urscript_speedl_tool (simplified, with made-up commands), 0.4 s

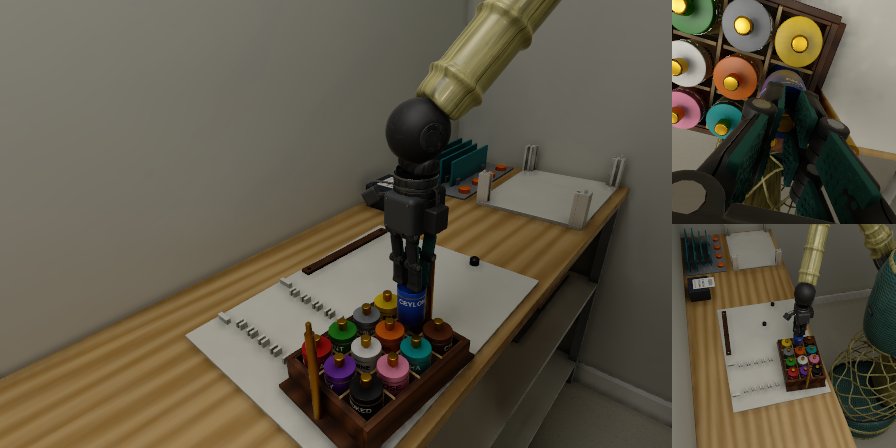R 100 366 545, -1 100 0, 75 1 66, 11. Base. Camera 1390, -3 44 90, 100 6 0

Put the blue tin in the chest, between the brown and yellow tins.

speedl(in_tool([-0.003, -0.001, 0.050, 0.00, 0.00, 0.00]), a=5)
rq_move(255)
set_base([0.000, 0.000, 0.000])
